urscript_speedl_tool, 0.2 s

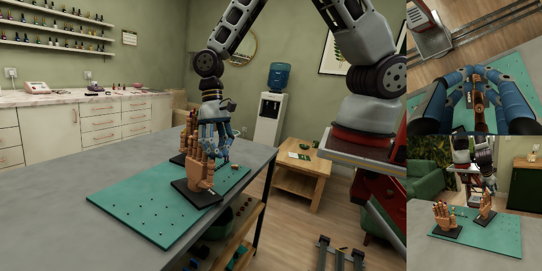R 64 228 578, 19 94 -29, -82 -1 -57, 0, tips 18 -8 146, 18 7 146, -18 7 146, -18 -9 146. Camera 412, 3 30 95, 100 -9 0

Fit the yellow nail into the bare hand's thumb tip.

speedl(in_tool([0.000, 0.000, 0.000, 0.00, 0.00, 0.00]), a=5)
rq_move(220)
set_thumb([0.000, -0.035, 0.001])
set_index([0.000, 0.042, 0.000])
set_middle([0.000, 0.038, 0.005])
set_ring([0.000, -0.037, 0.001])
